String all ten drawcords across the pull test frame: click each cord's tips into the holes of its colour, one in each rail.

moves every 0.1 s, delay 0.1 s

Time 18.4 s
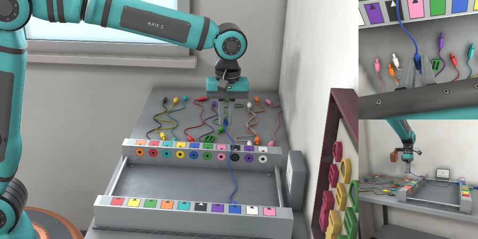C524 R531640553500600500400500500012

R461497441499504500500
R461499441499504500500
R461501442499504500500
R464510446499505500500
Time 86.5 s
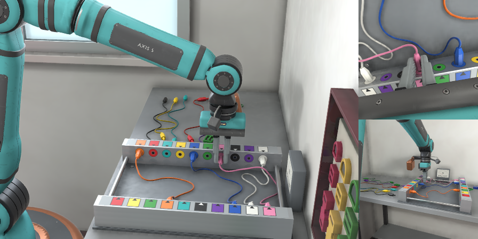C524 R528653524500600499400500510012

R500499510501500500500
R500499510
R499499501500500500500
hold
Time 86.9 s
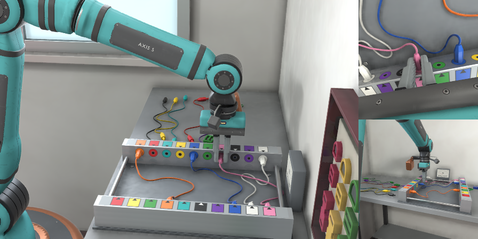C524 R528653525500600499401500510012

R499499500501500500500
hold
hold
hold
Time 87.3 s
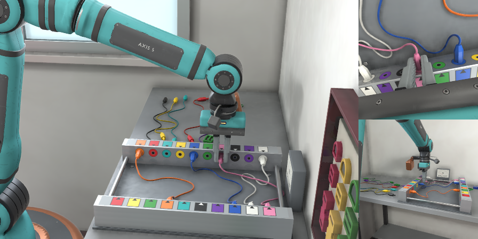C524 R528653525500600499400500510012

R499499501500500500500
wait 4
R499499500
hold
hold
hold
R499499500500500500512
hold
hold
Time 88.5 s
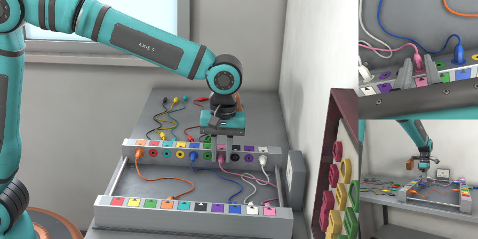C524 R528653525500600499401500510024

hold
R499494500
R498486498501500500500
R493474498501500500503
R486464503501499500500
R478463515500497499500
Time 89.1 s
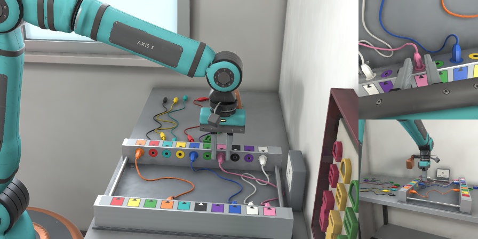C524 R527650524500600500401500510026

R469472533500494500500
R464486547500492500500
R460495556500491500500
R460500559500490500500
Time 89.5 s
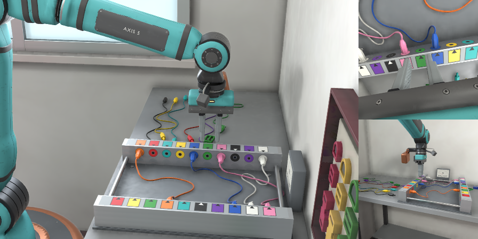C524 R519640532500600500400500505027

R459501560500490500500
R459503560500490500500
R459505560501490500500
R459509559501490500500
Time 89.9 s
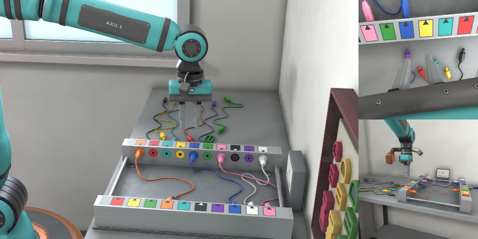C524 R506641551500600499400500494027

R460515557501491500500
R463518551501492500500
R470518541
R479514528
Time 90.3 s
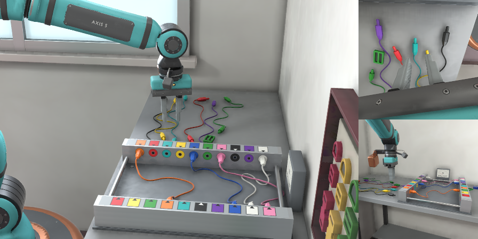C524 R493645570501600499401500483027

hold
hold
hold
R499499500
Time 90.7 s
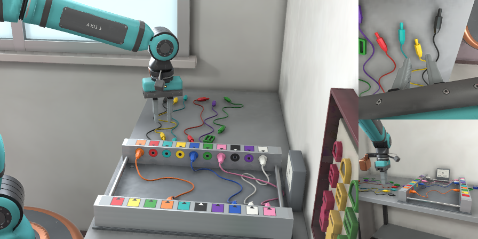C524 R488649577500600500402500481027

hold
hold
hold
R499499500
hold
R499499501
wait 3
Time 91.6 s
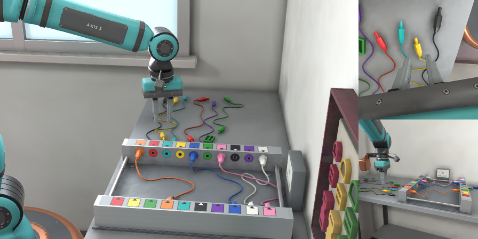C524 R488649577500600500402500481027

R499506498
R499515497
R499525496
R499531497
R498529498
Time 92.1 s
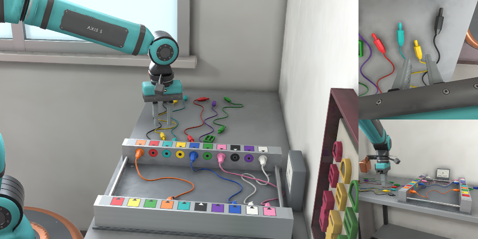C524 R488653577500600500402500481027

R499522499500500500500
R499512499
hold
hold
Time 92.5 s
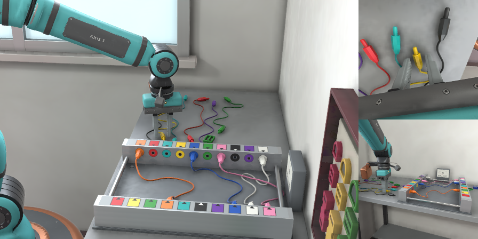C524 R488661576500600500402500481027

R499499500500500500473
hold
R499499500
hold
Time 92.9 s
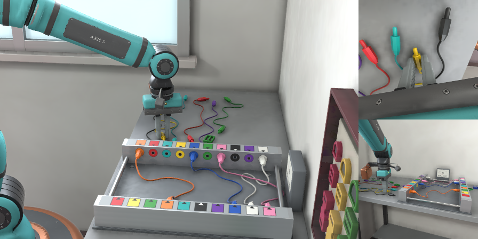C524 R488661576500600500402500481013

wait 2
R499490500
R499478499
R499459495500501500500
R498446488500502500500
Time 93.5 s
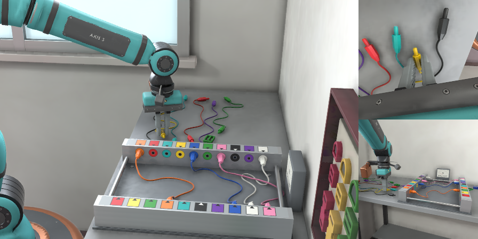C524 R488658576500600500402500481012

R496445472500504500500
R494453456500506500500
R493469440500507500500
R491484431499507500500
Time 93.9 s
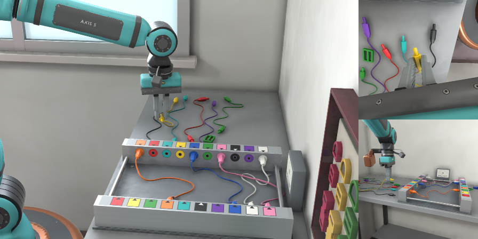C524 R487642567500600501401500486012

R491495427499507500500
R491500425499507500500
R491501425499507500500
R491502425499506500500
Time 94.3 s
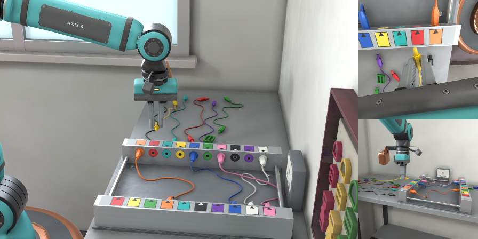C524 R485639544500600501400500494012

R490502425499506500500
R490503425498507500500
R491504425498507500500
R491507425498507500500
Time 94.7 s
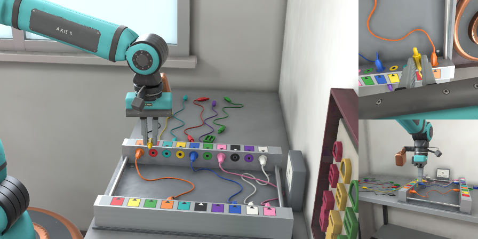C524 R482640520500600501400500501012

R491514427499506500500
R491522431499506501500
R492529439499505501500
R494531448
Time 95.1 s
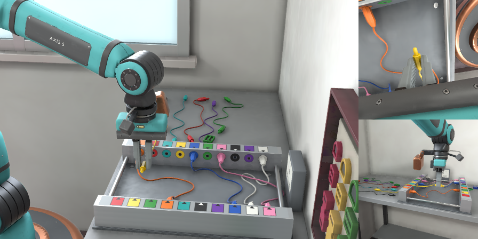C524 R480644497500600501400500508012

R495525461499502500500
R496516473
R497507485
hold
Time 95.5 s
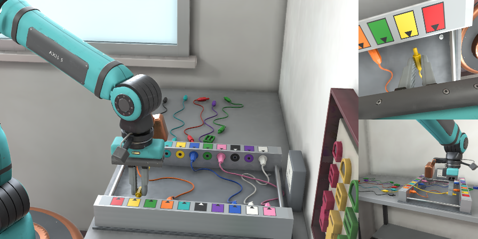C524 R478652484500600500401500510012

hold
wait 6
R500498500
R499498498
R499498495
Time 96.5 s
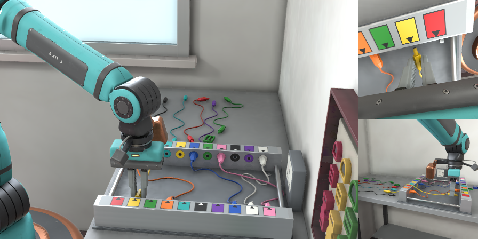C524 R478653483500600500401500510012

R498499493
R499499493
R499499493
R499499493
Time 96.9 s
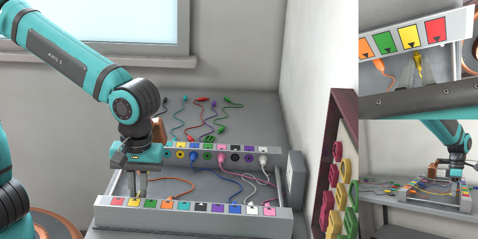C524 R478653481500600500401500510012

R498499493
R498499493
R498499493
R498499492
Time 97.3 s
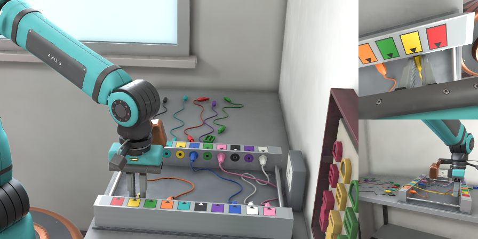C524 R478653479500600500401500510012

R498499491
R498499490
R498499490
R499499500500500500500
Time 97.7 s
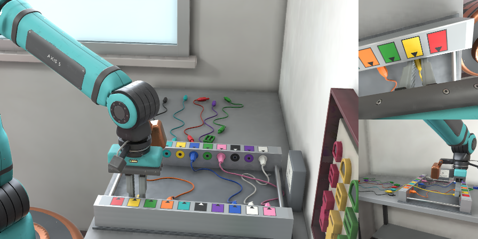C524 R478653477500600501401500510012

R499499500499500500500
hold
hold
hold
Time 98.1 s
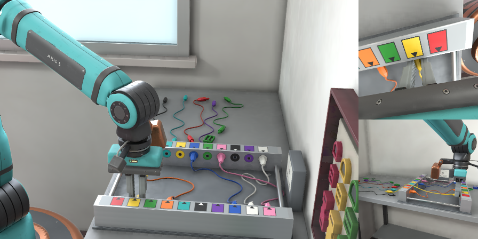C524 R478653477500600501401500510012

hold
R499499500500500500500
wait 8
R499499501500500500512
hold
hold
